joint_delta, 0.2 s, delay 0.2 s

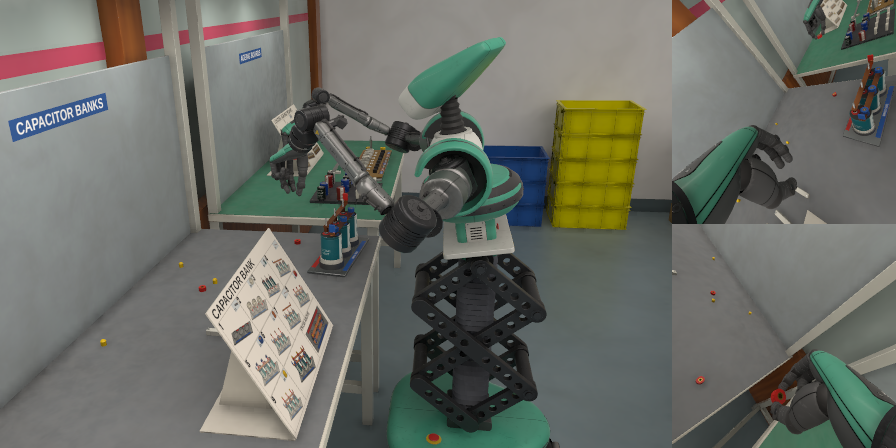R joints 79 55 -41 90 76 -83 0, 593 -293 274, 1 0 -100, 90 43 1, 9, tips 15 29 124, 16 60 125, 7 45 63, -10 42 56, -22 42 51. L joints 76 74 -31 113 101 -88 -2, 448 276 334, 0 -1 -100, -76 65 0, 20, tips 15 -29 124, 24 -65 125, 6 -64 125, -10 -40 66, -21 -39 59. Torso joints 213. Base. Camera 84 1673 784, 17 -92 -36, -98 -17 -3

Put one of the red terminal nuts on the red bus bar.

R469500492656468493646491t500510497i501491497m500500500r500500500l501499501 L501498499500499499501499t500500500i500500500m500500500r500500500l500500500 B500500500
